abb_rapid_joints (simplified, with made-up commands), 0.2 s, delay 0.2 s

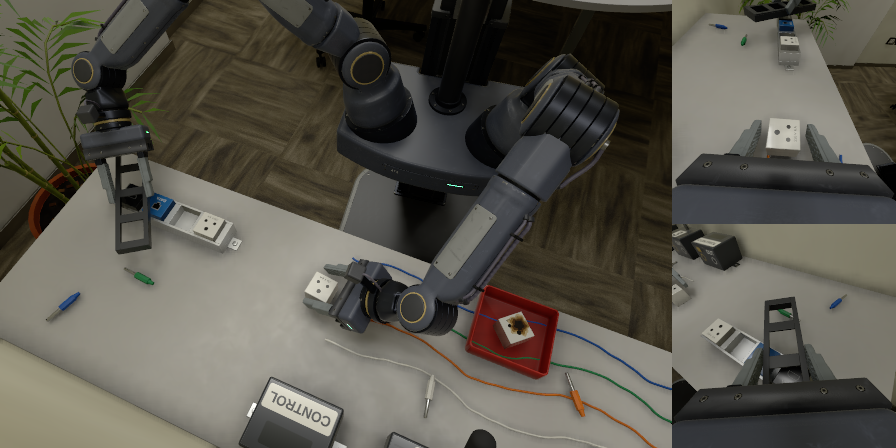R joints 56 27 -1 82 48 62 66, 457 -543 82, 68 37 -63, 48 -88 0, 57. L joints -24 62 -11 72 54 61 64, 521 -146 39, -18 -79 -58, -97 23 0, 64. Torso joints 413. Base. Camera 800 -31 798, -47 -14 -87, -28 96 -1
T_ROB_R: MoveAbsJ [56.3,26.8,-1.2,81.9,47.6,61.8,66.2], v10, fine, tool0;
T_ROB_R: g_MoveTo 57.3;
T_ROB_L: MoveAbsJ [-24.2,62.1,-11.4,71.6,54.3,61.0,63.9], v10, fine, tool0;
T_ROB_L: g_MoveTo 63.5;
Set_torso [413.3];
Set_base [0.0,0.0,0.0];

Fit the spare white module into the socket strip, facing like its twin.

T_ROB_R: g_MoveTo 47.5;
T_ROB_L: MoveAbsJ [-24.2,62.1,-11.4,71.6,54.3,61.0,64.0], v10, fine, tool0;
T_ROB_L: g_MoveTo 9.4;
Set_base [0.1,0.0,0.0];
